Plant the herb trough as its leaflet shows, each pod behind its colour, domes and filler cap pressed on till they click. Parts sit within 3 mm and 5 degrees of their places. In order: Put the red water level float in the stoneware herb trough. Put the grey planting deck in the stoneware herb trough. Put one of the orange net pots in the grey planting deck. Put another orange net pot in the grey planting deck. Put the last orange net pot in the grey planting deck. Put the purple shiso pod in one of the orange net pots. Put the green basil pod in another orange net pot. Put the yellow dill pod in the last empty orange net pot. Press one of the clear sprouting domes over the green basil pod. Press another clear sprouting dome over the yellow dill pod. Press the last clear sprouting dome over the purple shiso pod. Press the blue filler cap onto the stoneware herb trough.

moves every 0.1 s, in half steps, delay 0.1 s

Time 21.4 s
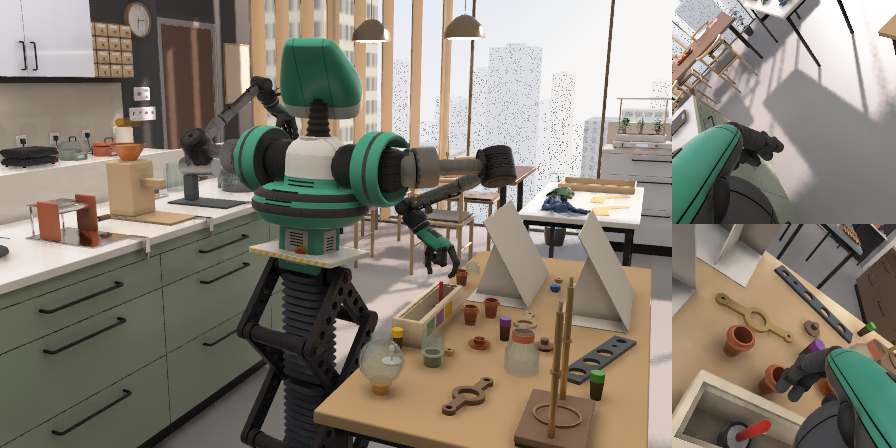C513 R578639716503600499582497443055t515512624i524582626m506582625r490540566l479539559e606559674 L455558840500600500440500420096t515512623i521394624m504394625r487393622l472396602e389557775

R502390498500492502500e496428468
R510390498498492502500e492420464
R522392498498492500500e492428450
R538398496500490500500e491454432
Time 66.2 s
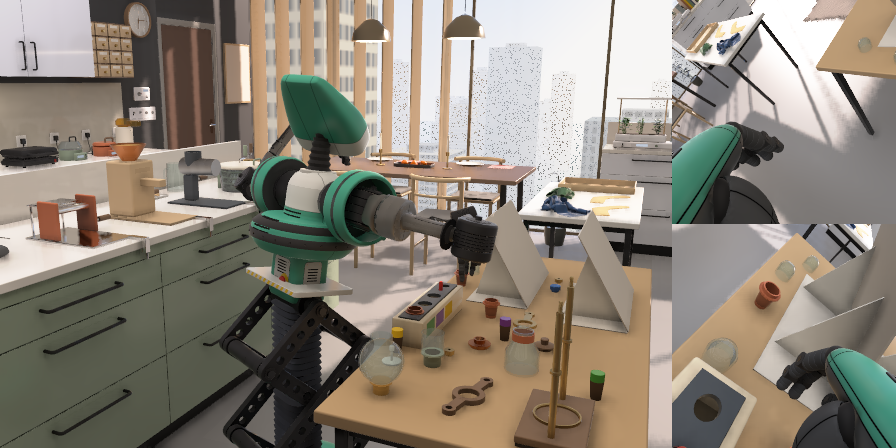C513 R597647721500600500543500590062t515508624i524585625m506585626r490540566l479539560e579595614 L499580845500600500417500444096t515512623i521394624m504394625r487393622l472396602e426593811

hold
hold
hold
hold
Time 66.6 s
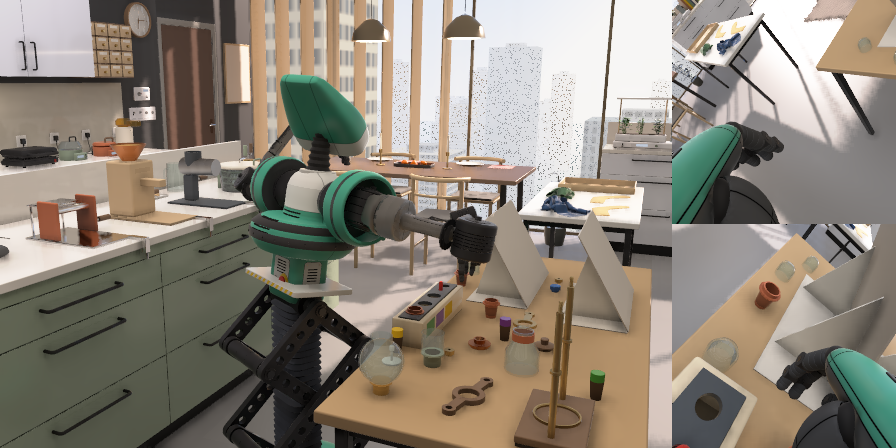C513 R597647721500600500543500590062t515508624i524585625m506585626r490540566l479539560e579595613 L499580845499600500417500444096t515512623i521394624m504394625r487393622l472396602e426593811

hold
R518498488500506500500
R540498478500512500500
R560500467500516500500
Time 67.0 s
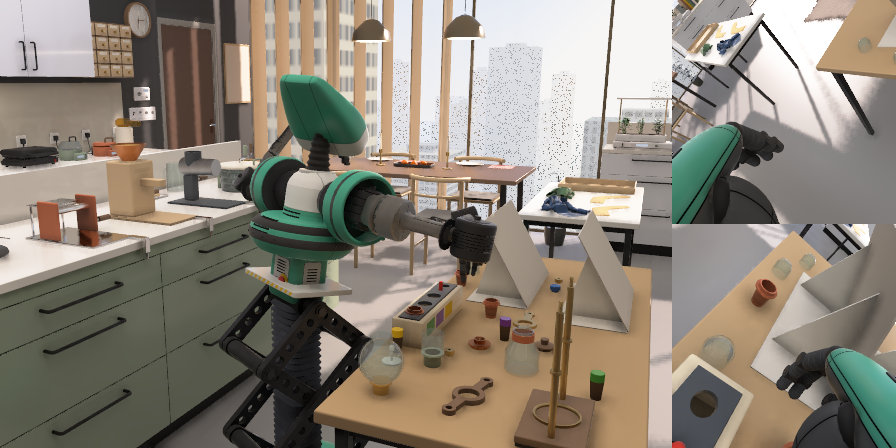C513 R601647719500600500547500588062t515508624i524585625m506585626r490540566l479539560e578594612 L499580845500600500417500444096t515512623i521394624m504394625r487393622l472396602e426593811

R566506463500518500500
R562518463500520500500
R550532472500518498500
R530540484500512498500
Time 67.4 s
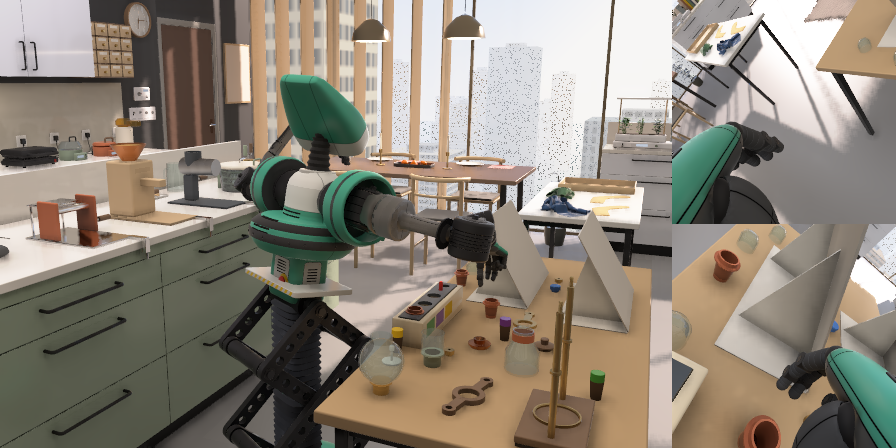C513 R613651712500600500558500581062t515508624i524585625m506585626r490540566l479539560e576594610 L499580845500600500417500444096t515512623i521394624m504394625r487393622l472396602e426593811

R512538494500508500500
R502524498
hold
hold
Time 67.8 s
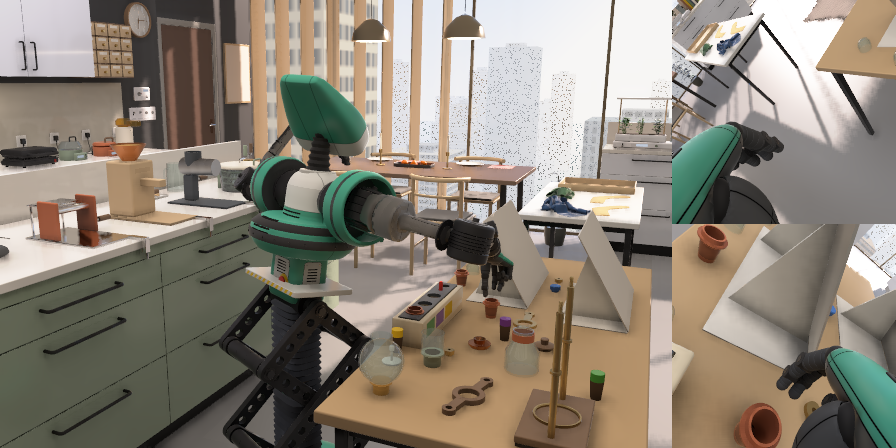C513 R615656711500600500561500579062t515508624i524585625m506585626r490540566l479539560e576595610 L499580845499600500417500444096t515512623i521394624m504394625r487393622l472396602e426593811

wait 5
R502514500
R502530500
R500538500
R500532500
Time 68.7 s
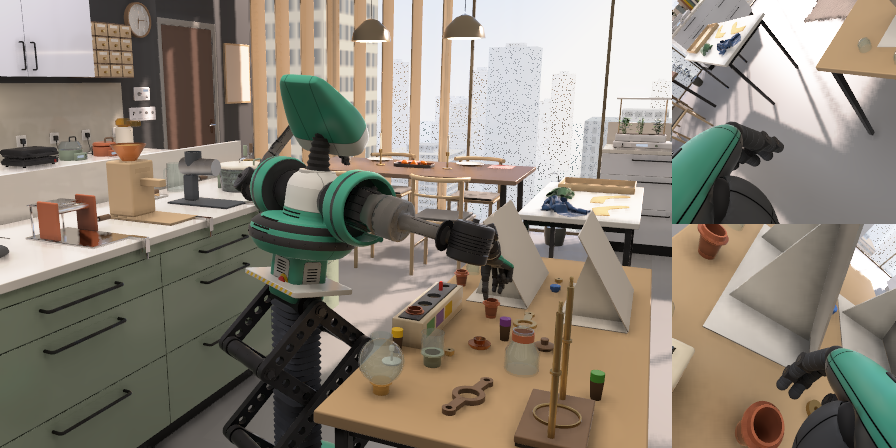C513 R615660711500600500561500579062t515508624i524585625m506585626r490540566l479539560e577597611 L499580845499600500417500444096t515512623i521394624m504394625r487393622l472396602e426593811

R500520498
hold
hold
hold
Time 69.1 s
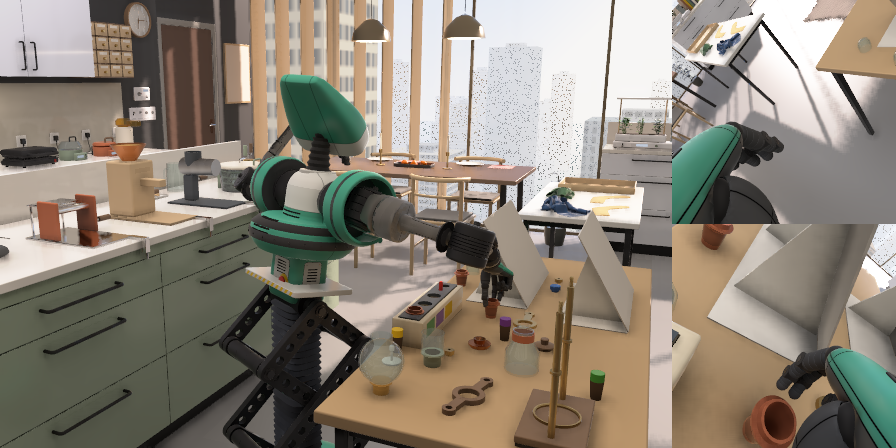C513 R615663711500600500561500579062t515508624i524585625m506585626r490540566l479539560e577597611 L499580845499600500417500444096t515512623i521394624m504394625r487393622l472396602e426593811

Rt500506500i500494500m500495499
Rm500495499
Rm500495500
Rt500504500i500495500m500496500
Rt500504500i500495500m500496500
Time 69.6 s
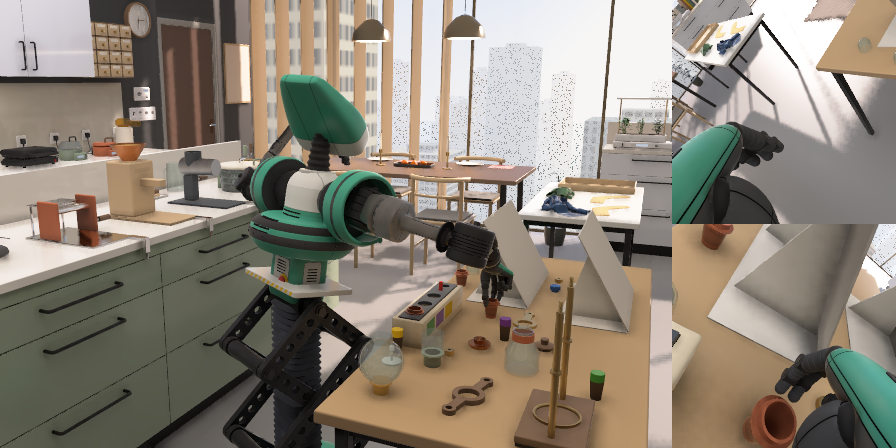C513 R615663711500600500561500579051t515513624i524579625m506580625r490540566l479539560e577597611 L499580845499600500417500444096t515512623i521394624m504394625r487393622l472396602e426593811

Rt500504500m500495500
Rt500504500i500496500m500496500
Rt500504500i500496500m500496500
Rt500504500i500496500m500496500
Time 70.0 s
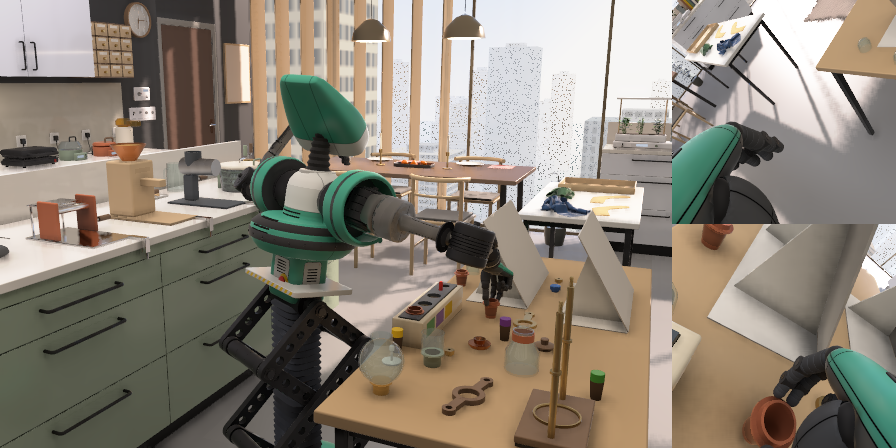C513 R615663711500600500561500579042t515518624i524574625m506575625r490540566l479539560e577597611 L499580845499600500417500444096t515512623i521394624m504394625r487393622l472396602e426593811

Rt500504500i500496500m500496500
Rt500504500i500501500m500501500
Ri500499500m500499500
Rt501510499i499497500m500496499r500500498l500500498
Rt501515497i499492499m500492498r500500497
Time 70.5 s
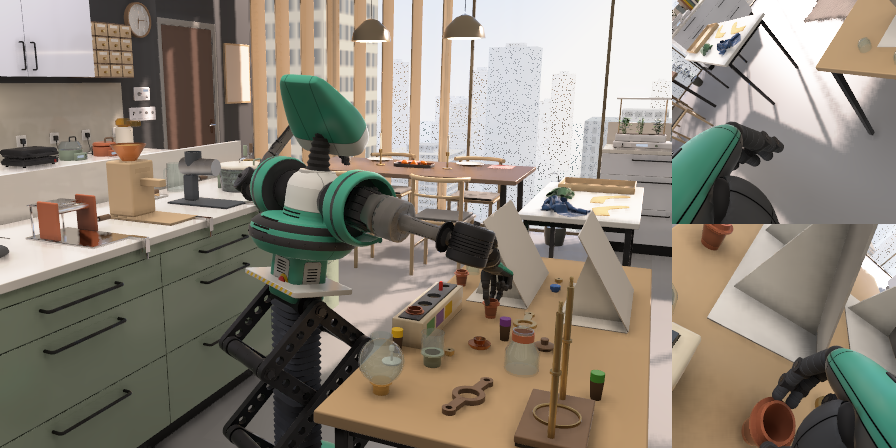C513 R615663711500600500561500579037t515520624i524572625m506574625r490540566l479539560e577597611 L499580845500600500417500444096t515512623i521394624m504394625r487393622l472396602e426593811

Rt501516496m500491497l501500497
R500502500t501517496i499491498m500489497r500500497
Rr500500497l501501497
Rm500488497
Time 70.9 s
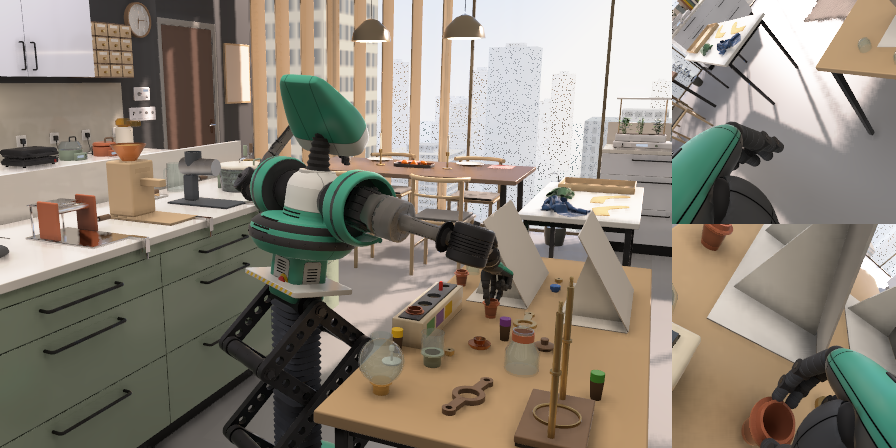C513 R615663711500600500561500579034t515522624i524570625m506573625r490540561l479540556e577597611 L499580845500600500417500444096t515512623i521394624m504394625r487393622l472396602e426593811

Rr500500497l500500498
R500488500500504500500m500489497l500500498
R498466500500508500500r500501497l500500498
R498448500500518500500
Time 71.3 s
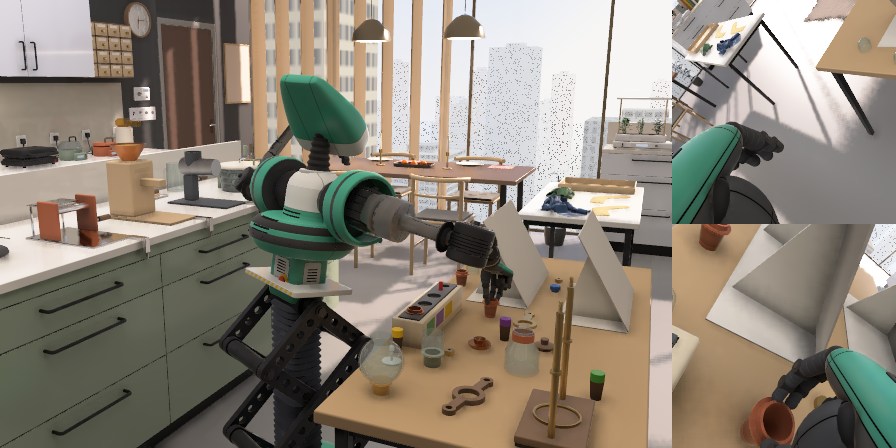C513 R615660711500600500563500578034t515522624i524570625m506573626r490540559l479540553e577597610 L499580845499600500417500444096t515512623i521394624m504394625r487393622l472396602e426593811

R496444500500528500500l500501498
R494448500500536498500
R488452498498540500500r499501499
R484454498498540500500
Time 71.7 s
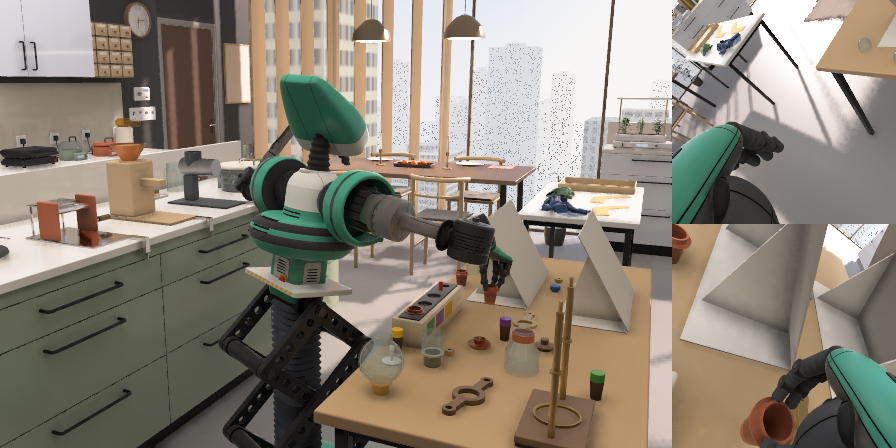C513 R613648710500600500582500557034t515522624i524570625m506573626r490541557l478541552e577595611 L499580845499600500417500444096t515512623i521394624m504394625r487393622l472396602e426593811

R478456496500538500500
R472462496500538500500r500501499l500501499
R466466494498540500500
R462470494498540500500e516500524
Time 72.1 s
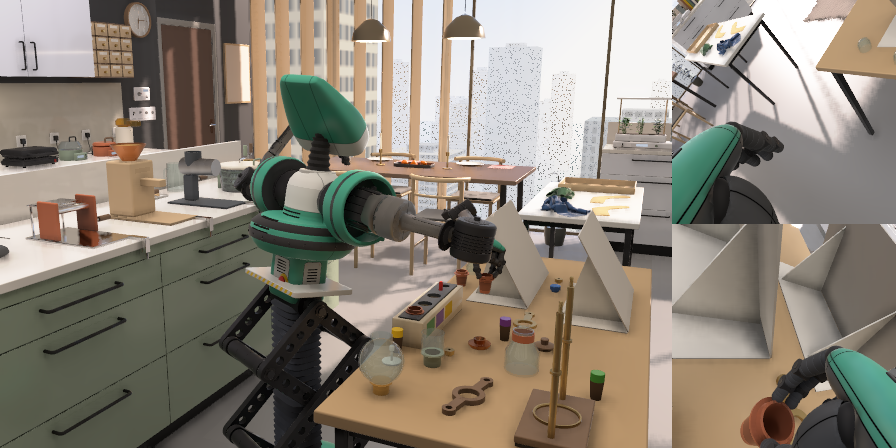C513 R607641709500600500595500532034t515522624i524570625m506573626r490542556l478542551e579595614 L499580845499600500417500444096t515512623i521394624m504394625r487393622l472396602e426593811

R460476492498538500500e516498526
R458480492498538500500
R454486492498540500500
R452490492500540500500
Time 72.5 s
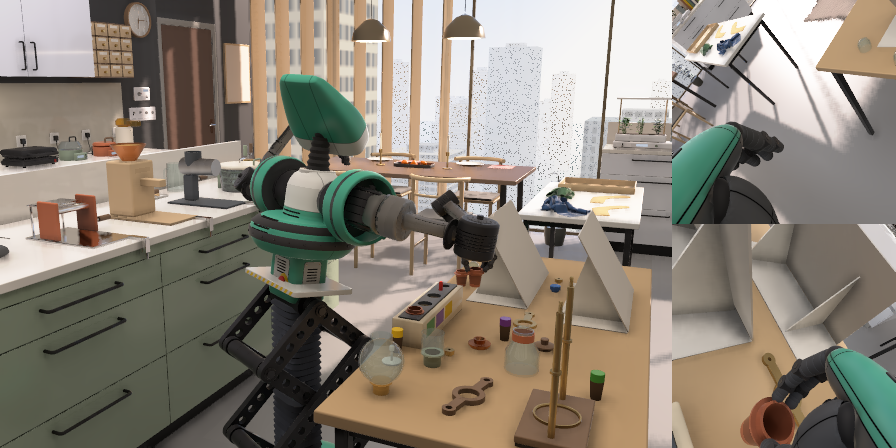C513 R600637708500600500600499508034t515522624i524570625m506573626r490542556l478542551e582596620 L499580845499600500417500444096t515512623i521394624m504394625r487393622l472396602e426593811

R452496492500538500500
R452498490498538500500e520504542
R450500492498538502500e524474546
R450500492498538502500e525438552
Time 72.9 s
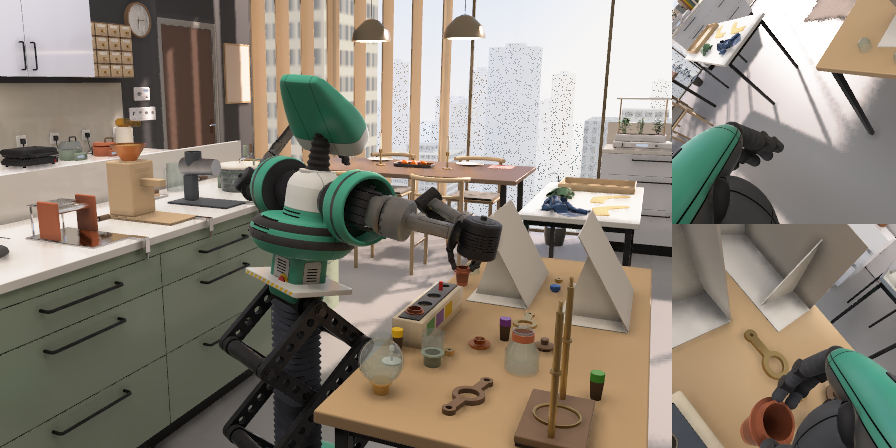C513 R590637706501600501598499481034t515522624i524570625m506573626r490542556l478542551e586595628 L499580845499600500417500444096t515512623i521394624m504394625r487393622l472396602e426593811

R450498492498540502500e523416554
R452498490498540502500e517416554
R452500490498540502500e511428556
R452500490498540502500e507444554
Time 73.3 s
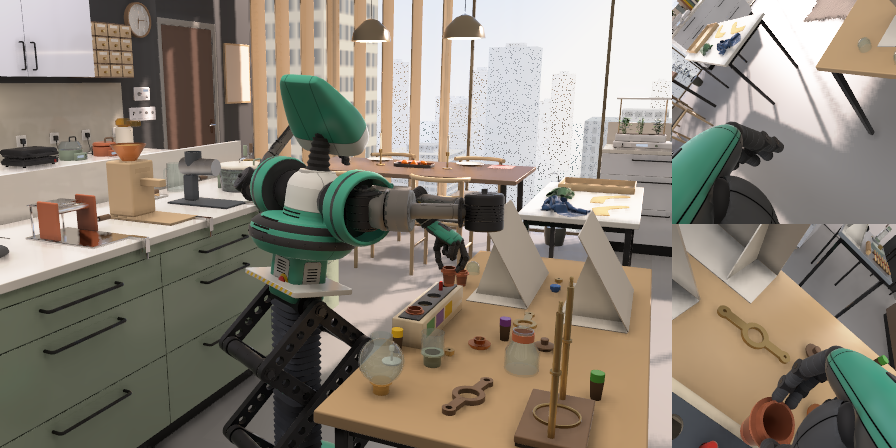C513 R580637704501600501589500454034t515522624i524570625m506573626r490542556l478542551e590580638 L499580845499600500417500444096t515512623i521394624m504394625r487393622l472396602e426593811

R452502490498540502500e505458552
R458512492498534502500e504472542
R470526494498526502500e502484536
R484526496500518502500e500488522
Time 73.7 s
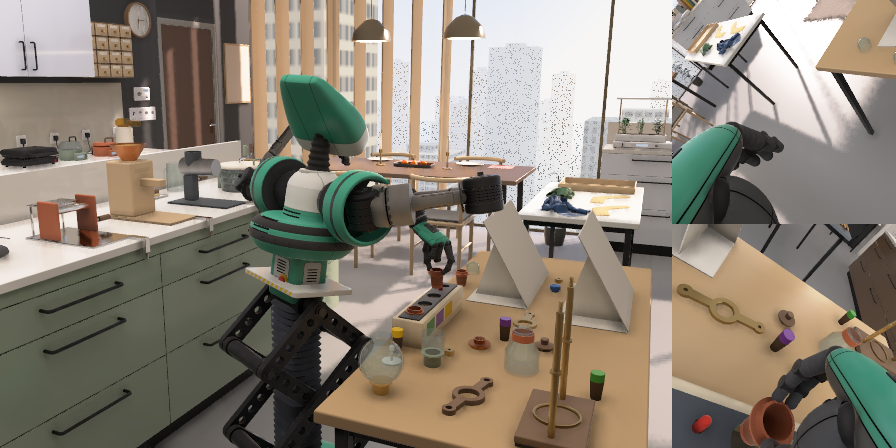C513 R572639702501600500575499434034t515522624i524570625m506573626r490542556l478542551e591573647 L499580845499600500417500444096t515512623i521394624m504394625r487393622l472396602e426593811

R494516498e500494510
hold
hold
Ri500493499m500488496r500501500
